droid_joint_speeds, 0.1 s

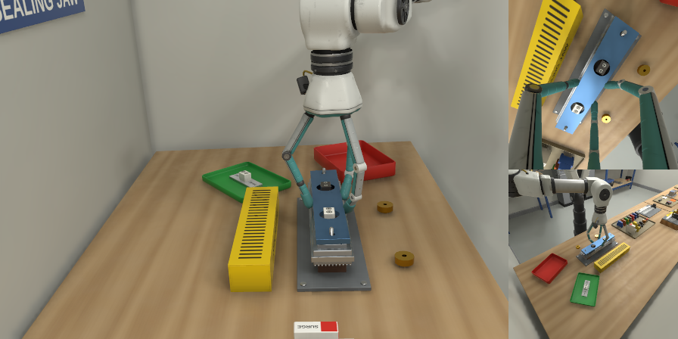R joints 81 53 -92 121 80 -85 -114, 499 -201 68, 0 0 -100, -100 -5 0, 51, tips 0 -37 199, 24 17 198, -24 17 199. Torso joints 413. Base. Camera 508 583 429, 13 -92 -36, -99 -12 -7

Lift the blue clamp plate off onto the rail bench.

[0.08, 0.01, 0.07, 0.02, 0.11, -0.09, -0.01, 0.79, 0.000, -0.022, 0.006, 0.023, 0.018, 0.007, -0.026, 0.018, 0.007, 0.000, 0.000, 0.000, 0.00]
